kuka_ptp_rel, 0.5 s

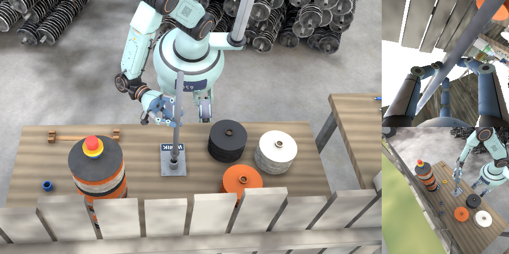R joints 43 29 127 -81 -96 -73, 435 -99 294, 75 66 1, -66 75 1, 36, tips 0 -14 149, 28 17 146, -27 17 147. Torso joints 193. Base. Camera 1224 -177 1335, -59 10 -80, 7 99 7

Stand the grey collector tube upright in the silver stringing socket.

PTP_REL {A1 -0.29, A2 1.95, A3 -1.44, A4 0.21, A5 0.04, A6 -0.53}
GRIP(21.6)
